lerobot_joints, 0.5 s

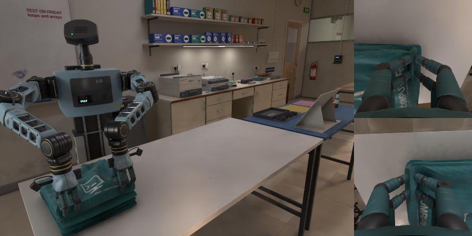R joints 88 27 -110 62 -84 66 25, 604 -198 866, 9 2 -100, -98 -17 -9, 3, tips 18 -12 129, 19 8 128, -19 9 128, -19 -10 129. L joints 85 -1 -107 51 -89 71 63, 570 -2 867, 9 2 -100, 98 17 10, 1, tips 19 9 128, 19 -8 128, -19 -10 129, -19 8 128. Torso joints 716. Base. Camera 1341 -201 1346, -84 47 -27, 50 87 -3
{"right_j1.pos": 87.8, "right_j2.pos": 27.2, "right_j3.pos": -109.8, "right_j4.pos": 62.0, "right_j5.pos": -84.1, "right_j6.pos": 65.6, "right_j7.pos": 24.6, "right_grip.pos": 3, "right_thumb_x.pos": 17.5, "right_thumb_y.pos": -11.6, "right_thumb_z.pos": 128.9, "right_index_x.pos": 18.6, "right_index_y.pos": 8.0, "right_index_z.pos": 127.7, "right_middle_x.pos": -18.6, "right_middle_y.pos": 9.5, "right_middle_z.pos": 128.2, "right_ring_x.pos": -18.6, "right_ring_y.pos": -9.9, "right_ring_z.pos": 128.9, "left_j1.pos": 84.5, "left_j2.pos": -0.6, "left_j3.pos": -106.5, "left_j4.pos": 51.1, "left_j5.pos": -89.1, "left_j6.pos": 71.3, "left_j7.pos": 62.9, "left_grip.pos": 1, "left_thumb_x.pos": 19.2, "left_thumb_y.pos": 9.5, "left_thumb_z.pos": 127.7, "left_index_x.pos": 18.6, "left_index_y.pos": -8.0, "left_index_z.pos": 128.5, "left_middle_x.pos": -18.6, "left_middle_y.pos": -9.6, "left_middle_z.pos": 129.2, "left_ring_x.pos": -18.6, "left_ring_y.pos": 8.2, "left_ring_z.pos": 128.5, "t1.pos": 715.8, "forward.pos": 0.0, "left.pos": 0.0, "turn_left.pos": 0.0}

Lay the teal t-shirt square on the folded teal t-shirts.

{"right_j1.pos": 87.6, "right_j2.pos": 28.1, "right_j3.pos": -110.2, "right_j4.pos": 63.6, "right_j5.pos": -85.3, "right_j6.pos": 63.6, "right_j7.pos": 25.7, "right_grip.pos": 0, "right_thumb_x.pos": 18.5, "right_thumb_y.pos": 1.4, "right_thumb_z.pos": 122.9, "right_index_x.pos": 18.6, "right_index_y.pos": -10.1, "right_index_z.pos": 118.7, "right_middle_x.pos": -18.6, "right_middle_y.pos": -9.5, "right_middle_z.pos": 118.2, "right_ring_x.pos": -18.6, "right_ring_y.pos": 10.0, "right_ring_z.pos": 117.9, "left_j1.pos": 84.5, "left_j2.pos": -0.1, "left_j3.pos": -107.5, "left_j4.pos": 52.8, "left_j5.pos": -90.7, "left_j6.pos": 69.7, "left_j7.pos": 64.4, "left_grip.pos": 0, "left_thumb_x.pos": 18.1, "left_thumb_y.pos": 0.5, "left_thumb_z.pos": 124.7, "left_index_x.pos": 18.6, "left_index_y.pos": 9.1, "left_index_z.pos": 119.5, "left_middle_x.pos": -18.6, "left_middle_y.pos": 8.4, "left_middle_z.pos": 120.1, "left_ring_x.pos": -18.6, "left_ring_y.pos": -9.7, "left_ring_z.pos": 119.5, "t1.pos": 715.8, "forward.pos": 0.0, "left.pos": 0.2, "turn_left.pos": 0.0}
